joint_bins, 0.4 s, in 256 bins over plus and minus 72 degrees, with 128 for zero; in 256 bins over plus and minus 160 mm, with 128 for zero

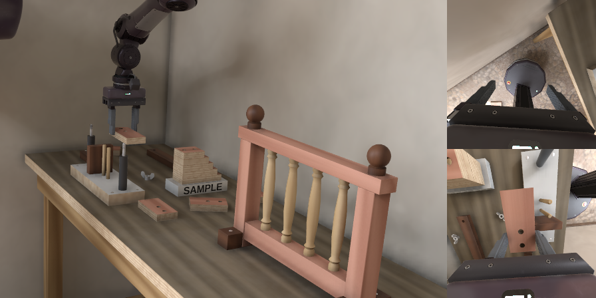R joints 81 62 -109 112 -66 -14 88, 387 -274 150, 1 0 -100, -76 65 0, 55. L joints -32 2 -12 136 -18 -105 42, 271 144 179, 0 -1 -100, 24 -97 1, 110. Torso joints 860. Base. Camera -1167 -1043 540, 93 28 -24, 31 -95 7

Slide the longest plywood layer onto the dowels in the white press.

129 139 129 140 125 126 128 106 128 128 128 128 128 128 128 255 128 128 128 128
